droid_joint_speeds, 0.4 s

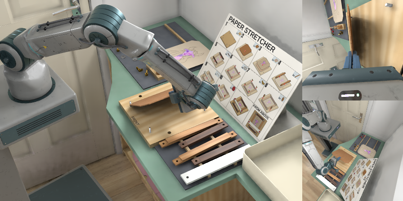R joints 63 61 16 80 24 82 -54, 450 -302 121, 12 81 -57, -9 -56 -82, 2. Torso joints 577. Base. Camera -226 -1227 1065, 41 65 -64, 81 -58 -7

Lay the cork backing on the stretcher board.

[-0.01, -0.01, 0.00, 0.01, 0.00, -0.02, 0.00, 0.60, 0.000, 0.000, 0.000, 0.000]
